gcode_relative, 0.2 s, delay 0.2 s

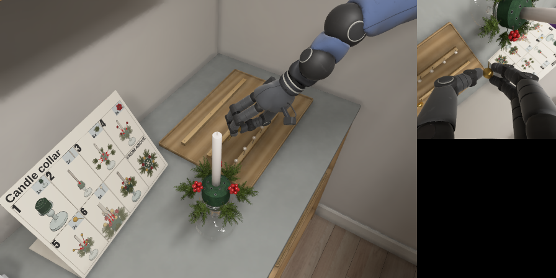R 700 -367 243, 52 28 -80, 41 75 53, 14, tips 0 -18 177, 15 19 178, -15 17 178. Base. Camera 400 226 898, 38 -57 -73, -83 -56 0

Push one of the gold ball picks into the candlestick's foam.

G91 G1 X-22.3 Y27.1 Z-2.1 A2.5 B-1.4 C-0.7 S0.0
